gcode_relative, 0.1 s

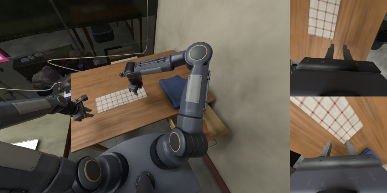R 479 -102 886, 9 -12 -99, 79 -60 14, 47. L 399 226 887, 16 -27 -95, -97 -23 -10, 28. Base. Head -17 57. Camera 39 -20 1504, 51 -16 -84, -30 -96 0

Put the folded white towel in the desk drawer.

T1 G91 G1 X2.3 Y6.5 Z-0.2 A0.9 B0.0 C-3.2 S50.2
T2 G91 G1 X-2.1 Y-1.1 Z-0.5 A-2.8 B0.2 C0.9 S28.0
